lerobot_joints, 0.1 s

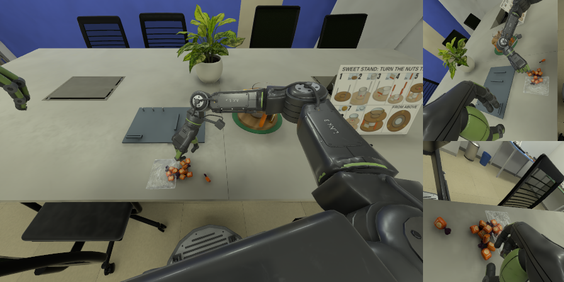R joints 87 26 -100 85 -56 64 108, 427 -16 33, -1 -1 -100, -51 86 0, 17, tips 17 25 106, 17 69 108, 7 44 74, -10 40 66, -21 39 59. L joints 125 68 -91 91 125 -89 -29, 425 314 339, 0 0 -100, -48 88 0, 29, tips 15 -25 125, 24 -68 125, 7 -69 125, -10 -40 66, -21 -39 59. Torso joints 297. Base. Head -16 50. Camera 96 -18 511, 61 -17 -77, -27 -96 0
{"right_j1.pos": 87.2, "right_j2.pos": 25.5, "right_j3.pos": -100.0, "right_j4.pos": 85.5, "right_j5.pos": -55.7, "right_j6.pos": 63.7, "right_j7.pos": 108.0, "right_grip.pos": 18, "right_thumb_x.pos": 17.1, "right_thumb_y.pos": 24.6, "right_thumb_z.pos": 106.3, "right_index_x.pos": 17.3, "right_index_y.pos": 69.4, "right_index_z.pos": 107.6, "right_middle_x.pos": 6.5, "right_middle_y.pos": 43.9, "right_middle_z.pos": 74.3, "right_ring_x.pos": -9.6, "right_ring_y.pos": 40.3, "right_ring_z.pos": 65.8, "right_little_x.pos": -21.4, "right_little_y.pos": 38.9, "right_little_z.pos": 59.4, "left_j1.pos": 124.7, "left_j2.pos": 67.9, "left_j3.pos": -91.1, "left_j4.pos": 90.8, "left_j5.pos": 124.6, "left_j6.pos": -88.7, "left_j7.pos": -29.3, "left_grip.pos": 30, "left_thumb_x.pos": 14.8, "left_thumb_y.pos": -25.0, "left_thumb_z.pos": 124.7, "left_index_x.pos": 23.7, "left_index_y.pos": -68.4, "left_index_z.pos": 125.3, "left_middle_x.pos": 6.6, "left_middle_y.pos": -68.6, "left_middle_z.pos": 124.8, "left_ring_x.pos": -9.7, "left_ring_y.pos": -40.1, "left_ring_z.pos": 65.7, "left_little_x.pos": -21.1, "left_little_y.pos": -38.7, "left_little_z.pos": 59.2, "t1.pos": 296.9, "forward.pos": 0.0, "left.pos": 0.0, "turn_left.pos": 0.0, "pan.pos": -15.6, "tilt.pos": 50.4}

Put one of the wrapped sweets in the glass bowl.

{"right_j1.pos": 89.2, "right_j2.pos": 29.3, "right_j3.pos": -103.2, "right_j4.pos": 91.5, "right_j5.pos": -60.3, "right_j6.pos": 50.9, "right_j7.pos": 125.2, "right_grip.pos": 18, "right_thumb_x.pos": 17.2, "right_thumb_y.pos": 24.1, "right_thumb_z.pos": 106.3, "right_index_x.pos": 17.3, "right_index_y.pos": 69.2, "right_index_z.pos": 107.6, "right_middle_x.pos": 6.6, "right_middle_y.pos": 43.9, "right_middle_z.pos": 74.2, "right_ring_x.pos": -9.6, "right_ring_y.pos": 40.3, "right_ring_z.pos": 65.9, "right_little_x.pos": -20.8, "right_little_y.pos": 38.8, "right_little_z.pos": 59.7, "left_j1.pos": 124.6, "left_j2.pos": 67.9, "left_j3.pos": -91.1, "left_j4.pos": 90.8, "left_j5.pos": 124.6, "left_j6.pos": -88.8, "left_j7.pos": -29.3, "left_grip.pos": 30, "left_thumb_x.pos": 14.7, "left_thumb_y.pos": -25.1, "left_thumb_z.pos": 124.7, "left_index_x.pos": 23.7, "left_index_y.pos": -68.4, "left_index_z.pos": 125.3, "left_middle_x.pos": 6.6, "left_middle_y.pos": -68.6, "left_middle_z.pos": 124.7, "left_ring_x.pos": -9.7, "left_ring_y.pos": -40.1, "left_ring_z.pos": 65.0, "left_little_x.pos": -20.5, "left_little_y.pos": -39.0, "left_little_z.pos": 58.4, "t1.pos": 297.0, "forward.pos": 0.0, "left.pos": 0.0, "turn_left.pos": 0.0, "pan.pos": -15.6, "tilt.pos": 50.4}
